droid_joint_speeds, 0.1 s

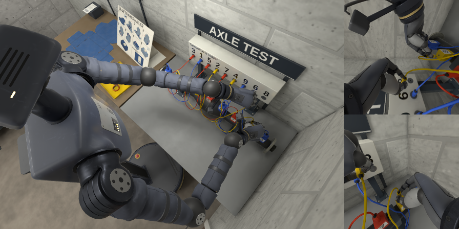R joints 26 30 -39 85 6 -42 94, 663 -190 172, 42 51 -75, 81 -59 5, 2, tips 15 35 124, 16 59 125, 6 45 63, -10 44 56, -22 42 51. L joints 47 0 -55 69 9 -35 -23, 689 -111 268, 76 7 -65, -26 94 -21, 3, tips 16 -34 124, 16 -58 125, 7 -45 63, -10 -43 56, -22 -42 51. Torso joints 914. Base. Camera 270 -334 1027, 7 42 -91, 88 -46 -14

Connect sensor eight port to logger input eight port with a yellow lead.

[0.01, 0.06, -0.01, 0.03, 0.20, -0.03, -0.03, 1.00, 0.000, 0.000, 0.000, 0.000, 0.000, 0.000, 0.000, 0.000, 0.000, 0.000, 0.000, 0.000, 0.000, 0.000, 0.000, 0.00, 0.00, 0.00, 0.00, 0.00, 0.00, 0.00, 1.00, 0.000, 0.000, 0.000, 0.000, 0.000, 0.000, 0.000, 0.000, 0.000, 0.000, 0.000, 0.000, 0.000, 0.000, 0.000, 0.000, 0.000, 0.000, 0.00]
